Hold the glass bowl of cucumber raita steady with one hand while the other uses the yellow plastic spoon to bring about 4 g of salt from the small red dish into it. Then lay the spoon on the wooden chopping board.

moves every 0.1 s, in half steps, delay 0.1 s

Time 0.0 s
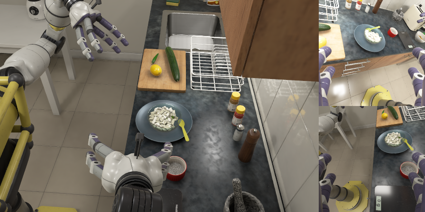C545 R481679380487555582598520502202t529383735i529616735m471616735r471384735e453723245 L446681522561558447465460415202t529617735i529383734m471383734r471617734e347730612

hold
R500496500 L500496500
R500486500e501490504 L500486500e510494497
R498472499e502480507 L500474500e516484495
R498460499e502466507 L500462500e518472496
R500454500e504458508 L500452500e511456499
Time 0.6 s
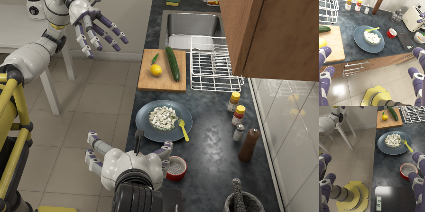C545 R481675380487555582598520502202t529383735i529616735m471616735r471384735e453720246 L445677522562558447464460415202t529617735i529383734m471383734r471617734e348729611

R502442501e505448510 L500442500e508442503
R500450500e504454508 L498450499e506450500
R500458500e501458504 L500456500e507460498
R502460501e499460502 L502460501e510466497
R500456500e501458503 L500456500e507462498
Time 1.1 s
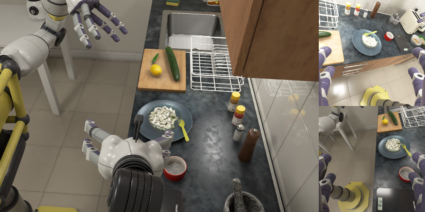C545 R481662380487555582598520502202t529383735i529616735m471616735r471384735e454709248 L446664522561559447465460415202t529617735i529383734m471383734r471617734e351716611

R498460499e499462502 L498460499e507466498
R500460500e499462502 L500460500e507466498
R502460501e499462502 L503462499e508466496
R502454501e501456503 L502454501e507458498
R500456500e501458503 L500454500e507458498
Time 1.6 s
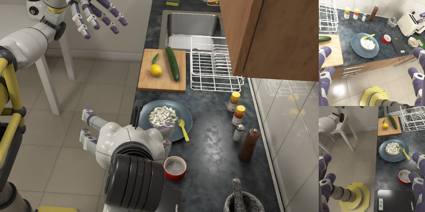C545 R481651380487555582598520502202t529383735i529616735m471616735r471384735e454698248 L446653522561558447465460415202t529617735i529383734m471383734r471617734e352707611

R500458500e501460503 L500456500e509460499
R500460500e499462502 L500462500e510466497
R500464500e498464499 L500466500e510472495
R500472500e496470499 L500472500e513480492
R500484500 L500482500e513490494
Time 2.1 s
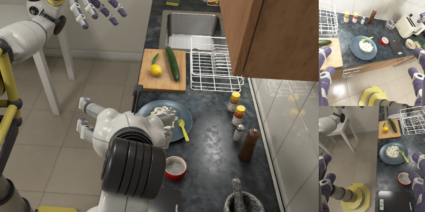C545 R481640380487555582598520502202t529383735i529616735m471616735r471384735e454688249 L446643522561558447465460415202t529617735i529383734m471383734r471617734e355697610

L501496498
hold
hold
hold
hold
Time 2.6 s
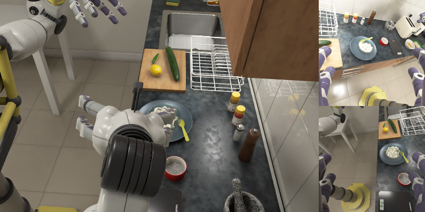C545 R481639380487555582598520502202t529383735i529616735m471616735r471384735e453686249 L446642522561558447465460415202t529617735i529383734m471383734r471617734e356696609

hold
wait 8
R497508508500504500500 L505508498502502501500t500488500i500512500m500512500r500488500
R494516517501508498500 L511518491504506501500
R492526525499512497500 L518532485508510501500t500489500i500511500m500511500r500489500
R490532528499516497500 L522540480510512501500t500494500i500511500m500511500r500489500
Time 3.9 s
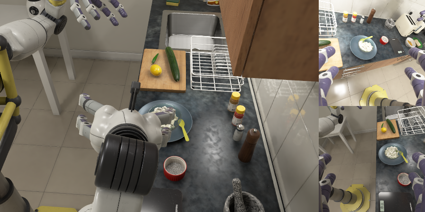C545 R480641382491556583598519498202t529383735i529616735m471616735r471384735e453687248 L447644520559560446462462416185t529606735i529395735m471395735r471605735e356696609

R488538536499518497500 L528550474512516502500t500495500i500511500m500511500r500489500
R488542542499520496500 L536558470514520503500t500495500i500511500m500511500r500489500
R486548548499522496500 L542570464516522501500t500493500i500511500m500511500r500489500
R483550549499524496500 L547576457516524501500t500492500i500511500m500511500r500489500
R482548547499524496500 L547574450516522501500t500492500i500511500m500511500r500489500e530480500
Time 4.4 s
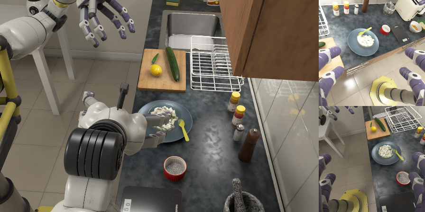C545 R478653393507558581597516480202t529383735i529617735m471616735r471384735e451689246 L456661512548569446448472419160t529596735i529410735m471410735r471590735e357692610

R486544542499520496500 L546566452515518501500t500492500i500511500m500511500r500489500e554498489
R488546542499520496500 L549564449513518500500t500492500i500511500m500511500r500489500e577522478
R486548546499522496500 L551566444513520500500t500491500i500512500m500512500r500488500e591536468
R483550549499524496500 L554566436515520501500t500491500i500512500m500512500r500488500
R482550553499524496500 L558564429515518501500t500490500i500512500m500512500r500488500
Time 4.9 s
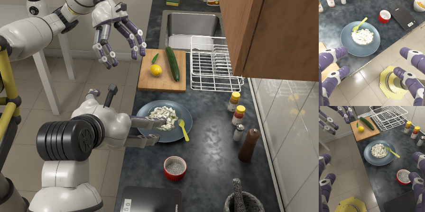C545 R475665405527559576590512459202t529383735i529617735m471617735r471383735e452691249 L468679499535578448433482428129t529582735i529428735m471428735r471572735e373692606

R485550550499522496500 L559556427513516500500t500490500i500512500m500512500r500488500
R482550551499522496500 L558550423513516500500t500490500i500512500m500512500r500488500
R482552553499524496500 L561546420513516500500t500491500i500512500m500512500r500488500
R484552552498524495500 L564542418513516498500t500489500i500512498m500512498r500488498
R482552553498524495500e528510592 L565536416513516498500t500489499i500512490m500512490r500488490e594490435
